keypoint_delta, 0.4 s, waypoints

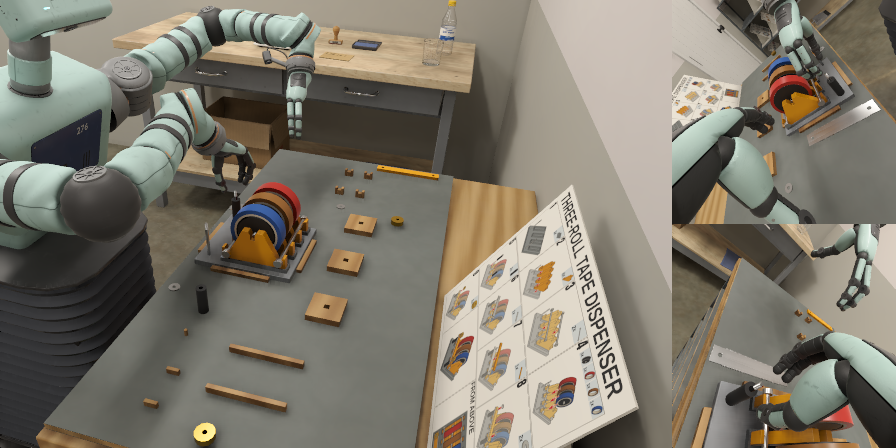R -181 501 918, 3 100 2, 67 -3 74, 34, tips 13 16 105, 20 63 106, 6 63 106. L -71 446 1096, 0 100 0, -6 0 100, 81, tips 12 26 93, 18 -105 94, 3 -106 95. Base. Camera 621, 3 54 84, 100 -5 0

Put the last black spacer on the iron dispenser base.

R495477364512500483479502514t500500500 L500500498500499501500500501t500500500i500499499m500500500 B500500500
